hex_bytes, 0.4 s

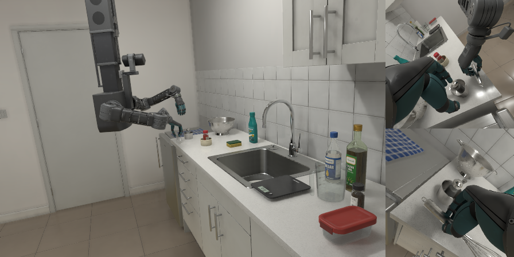R -172 515 2160, 0 100 0, 93 0 37, 15, tips 16 29 124, 20 61 125, 4 58 125, -13 55 122. L -141 360 2297, 0 100 0, -38 0 92, 47, tips 15 -16 125, 21 -78 126, 3 -78 126, -12 -78 122. Base. Camera 569, -2 21 98, 100 9 0

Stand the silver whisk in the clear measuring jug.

7E681A35073A9728E3FFF7F980E8038027EC8037FF7F07FC8097F17FC80080080080080080082A800800800800800800800800800800800800800800800
